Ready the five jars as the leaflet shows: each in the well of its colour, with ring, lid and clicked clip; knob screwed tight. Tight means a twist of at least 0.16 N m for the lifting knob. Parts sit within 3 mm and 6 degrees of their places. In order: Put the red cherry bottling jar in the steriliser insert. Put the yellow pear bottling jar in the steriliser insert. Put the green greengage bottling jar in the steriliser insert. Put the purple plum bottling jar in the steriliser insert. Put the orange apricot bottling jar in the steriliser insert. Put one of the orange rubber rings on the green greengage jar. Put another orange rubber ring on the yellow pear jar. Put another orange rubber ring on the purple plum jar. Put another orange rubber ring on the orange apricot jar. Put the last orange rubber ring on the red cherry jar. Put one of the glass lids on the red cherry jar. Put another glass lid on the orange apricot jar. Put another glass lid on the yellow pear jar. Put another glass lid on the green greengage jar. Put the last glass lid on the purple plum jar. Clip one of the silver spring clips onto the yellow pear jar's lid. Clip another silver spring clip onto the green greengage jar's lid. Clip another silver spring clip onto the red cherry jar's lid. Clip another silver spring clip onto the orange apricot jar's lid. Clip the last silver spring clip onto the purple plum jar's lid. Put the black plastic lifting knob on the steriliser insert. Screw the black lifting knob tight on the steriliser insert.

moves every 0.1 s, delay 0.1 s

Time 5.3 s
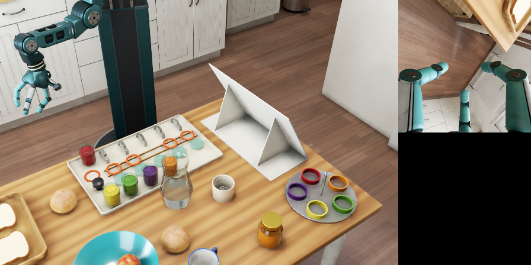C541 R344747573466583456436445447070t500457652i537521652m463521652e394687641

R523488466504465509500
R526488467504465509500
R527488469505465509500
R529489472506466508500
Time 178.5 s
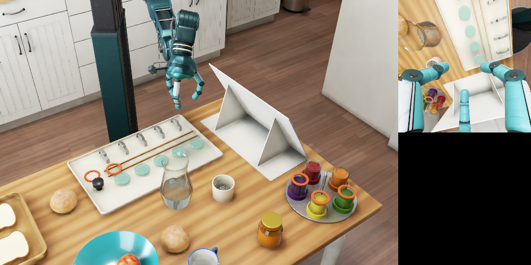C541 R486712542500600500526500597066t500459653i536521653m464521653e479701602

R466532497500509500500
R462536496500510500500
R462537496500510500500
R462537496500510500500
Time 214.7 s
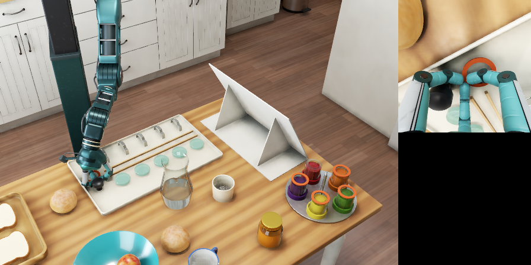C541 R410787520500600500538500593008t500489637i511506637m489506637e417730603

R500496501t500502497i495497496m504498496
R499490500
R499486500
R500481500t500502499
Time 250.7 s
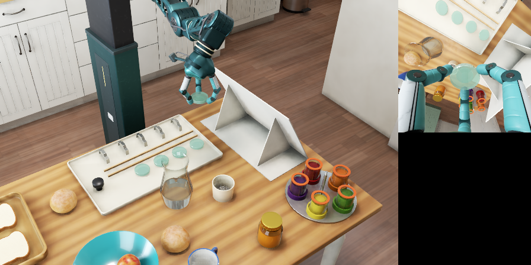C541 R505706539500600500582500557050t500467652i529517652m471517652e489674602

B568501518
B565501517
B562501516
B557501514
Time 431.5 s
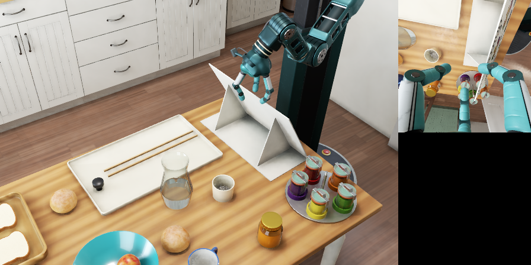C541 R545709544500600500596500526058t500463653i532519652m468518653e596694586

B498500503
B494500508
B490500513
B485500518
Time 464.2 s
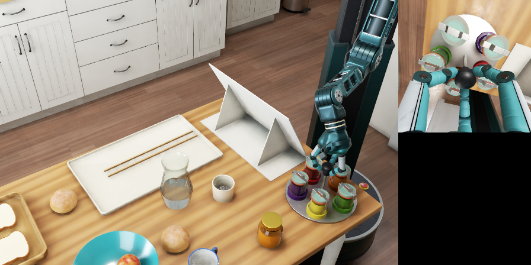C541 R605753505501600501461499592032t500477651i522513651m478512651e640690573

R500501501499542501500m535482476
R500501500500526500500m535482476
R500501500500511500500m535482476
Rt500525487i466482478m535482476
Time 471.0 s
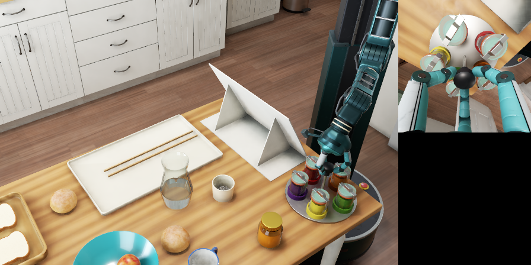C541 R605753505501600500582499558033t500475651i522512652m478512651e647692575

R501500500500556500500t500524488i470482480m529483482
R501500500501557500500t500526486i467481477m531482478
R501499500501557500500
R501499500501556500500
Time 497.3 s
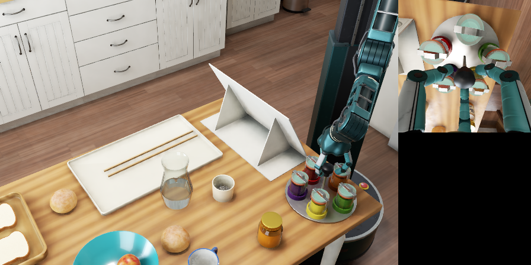C541 R605754505500600500517500402048t500467652i528516652m472516652e634673544

Rt500504499i495497499m505497499
Rt500501500i499500500m500500501
Rt500505499i494497498m505497499
Rt500517494i480488490m519489491
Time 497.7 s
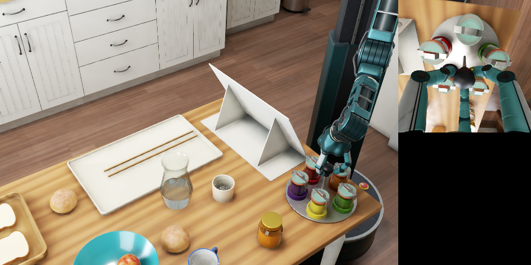C541 R605754505500600500517500401038t500472652i523513652m476514652e634673544

Rt500527487i468482480m531482480
Rt500529484i465480475m534480476
R500499500500503500500i466480476
R500499500500516500500t500528485m533481477
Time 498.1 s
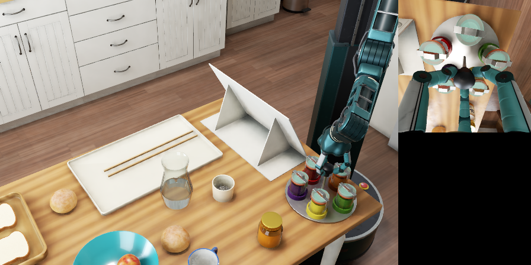C541 R605754505500600500517500401033t500475652i521512651m478513651e634673544

R499499500500530500500
R499499500500541500500
R499499500500548500500
R499499500500551500500
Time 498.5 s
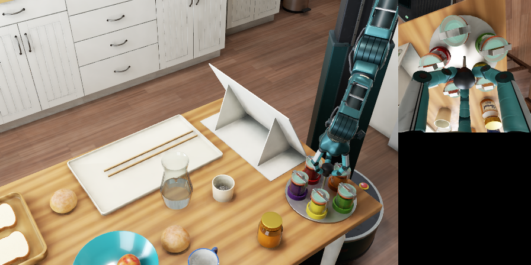C541 R605754505500600500479500402033t500475652i521512651m478513651e629669541

R499499500500551500500
R499499500500551500500
R499499500500552500500
R500499500500552500500
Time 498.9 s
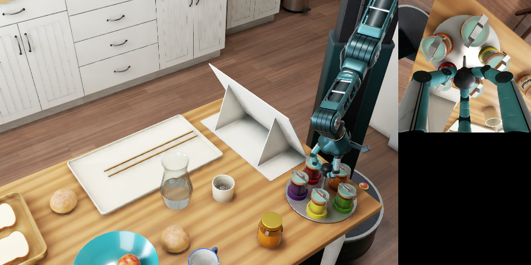C541 R605754505500600500418500442033t500475652i521512651m478513651e624670545

R500499500499549500500
R500499500499543500500
R500499500500533500500
R499499501500520500500
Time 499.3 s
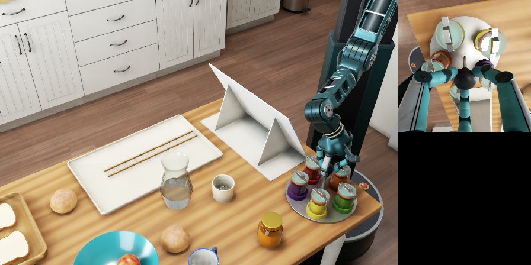C541 R605754504500600500401500512033t500476651i520512651m477514652e627679556

Ri468482478m535480476
hold
hold
Rt500518491i478488487m524486487
R501498502t500504499i494497498m506496498
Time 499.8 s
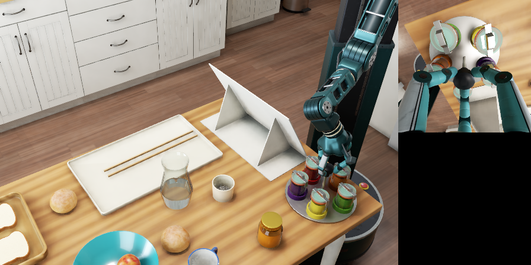C541 R605754504500600500402500521032t500476651i520511651m477513652e628681559

R501497502t500499500i501500500m499500500
R501496502t500499500m499501500
R500489501t500499499i501500499m499501499
R500481501t500498499i501500499m498501499
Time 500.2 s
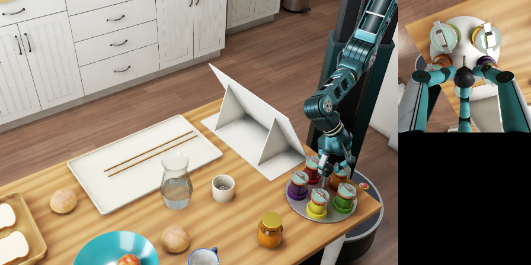C541 R605753505500600500403500523037t500473652i522513652m475514652e628681559

R500473501500501500500t500493500i507504500m494503500
R500470500500502500500t500487501i513507501m489506501
R500476499500504500500t500483501i516509501m486508501
R500486500501505500500t500482501i517510501m484509501
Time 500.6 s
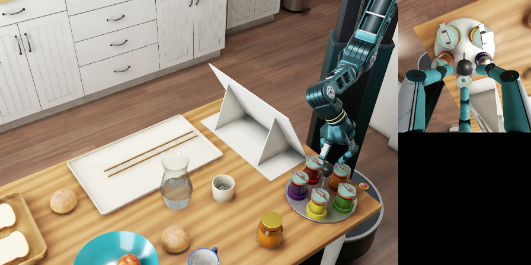C541 R605741505500600499403500525056t500463652i530518652m468519652e629683561

R500494500t500482500i517510500m484509500
R500498500t500482500i517510500m483510500
Rm489506500
hold
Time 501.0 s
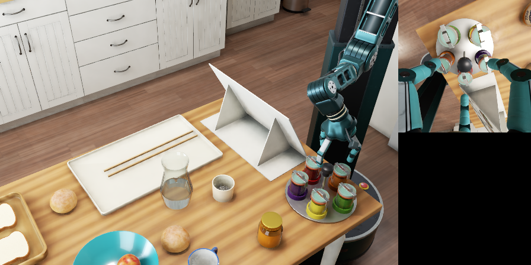C541 R605739505500600500404500529102t500440653i551529653m448530653e629683561

hold
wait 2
R500501499
hold
hold
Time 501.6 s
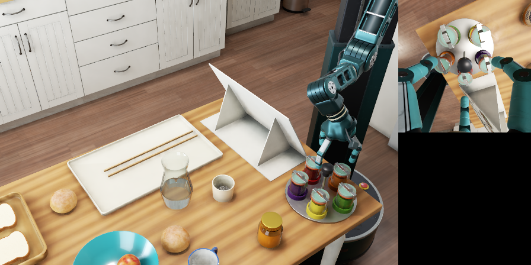C541 R605739505500600500404500529110t500437653i555532653m445532653e629683561

hold
R504494503499504500500
R508489506499509500500
R512484509500514500500
R514479511500517500500
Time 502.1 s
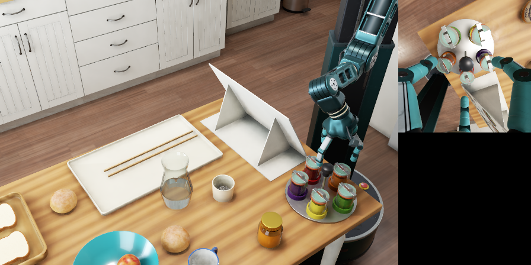C541 R606737506500600500406500535110t500437653i555532653m445532653e631685564

R516476513500519500500
R517475514501519500500
R517475514501519500500
R516476513500518499500
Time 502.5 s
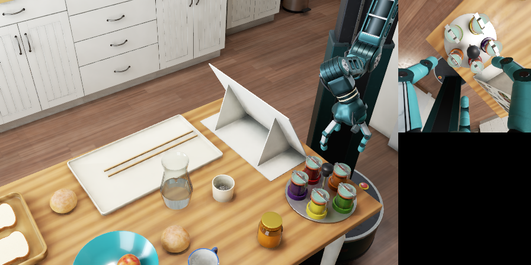C541 R613727511500600500419500558110t500437653i555532653m445532653e638689571

R513480511500514499500
R509486508500510500500
R505493504501506500500
hold
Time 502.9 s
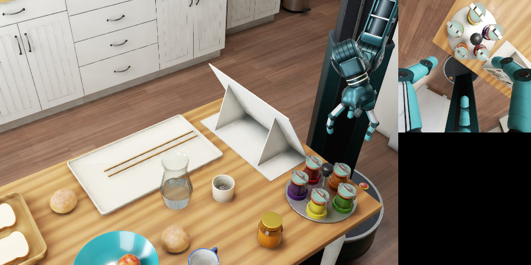C541 R618719516500600499433500574110t500437653i555532653m445532653e642692576

hold
hold
hold
hold
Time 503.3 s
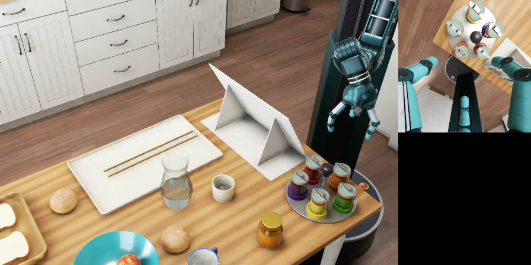C541 R619718516500600500435500576110t500437653i555532653m445532653e642692576

hold
hold
hold
hold
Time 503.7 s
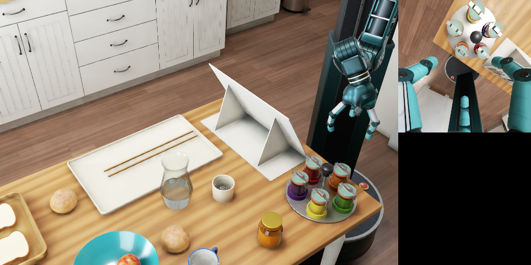C541 R619718516500600500435500576110t500437653i555532653m445532653e642692576

hold
hold
hold
hold
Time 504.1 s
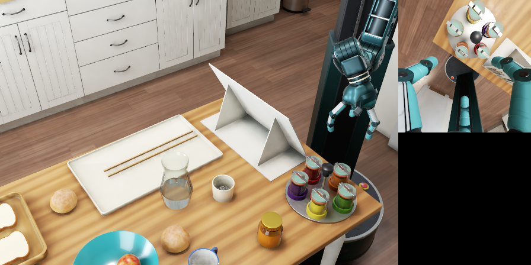C541 R619718516500600500435500576110t500437653i555532653m445532653e642692576

done
